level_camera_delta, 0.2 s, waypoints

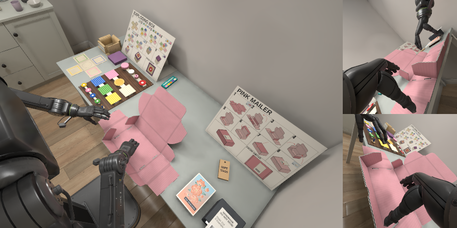R -156 770 307, 2 100 8, 21 -8 97, 81, tips 12 -10 103, 18 89 104, 3 90 105, -10 90 102, -24 88 86. L -316 780 482, 61 79 -1, -79 61 0, 81, tips 13 11 103, 18 -89 104, 3 -90 105, -11 -90 102, -24 -88 86. Base. Camera 858, 4 82 57, 100 -5 0

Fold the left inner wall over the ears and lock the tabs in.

R483502505503524499499t500501500i500500500m500499500r500500500l500500500 L475527510500497476500t500500500i500500500m500500500r500500500l500500500 B500500500
